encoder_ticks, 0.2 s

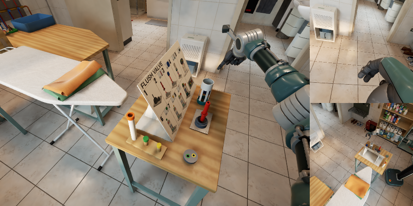R joints 83 38 -69 41 57 -57 61, 796 -393 180, 28 27 -92, 67 -74 -1, 63, tips 15 8 124, 24 86 125, 6 86 126, -10 40 66, -21 39 60. Torso joints 670. Base. Head -3 45. Camera 136 -8 575, 71 -3 -71, -5 -100 0
2996,2482,1259,2517,2696,1394,2741,63,15,8,124,24,86,125,6,86,126,-10,40,66,-21,39,60,670,0,0,2048,2015,2556

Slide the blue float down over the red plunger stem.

2954,2484,1232,2541,2710,1448,2744,63,15,8,124,23,86,125,6,86,126,-10,40,65,-21,39,60,671,0,0,2048,2017,2556
